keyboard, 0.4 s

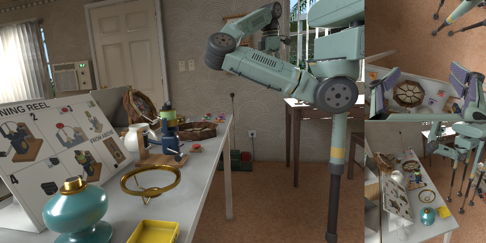R 377 30 1010, 0 100 0, -2 0 -100, 107. Camera 306, -2 20 98, 100 8 0

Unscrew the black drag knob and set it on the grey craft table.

> a89 r1 s47 x58
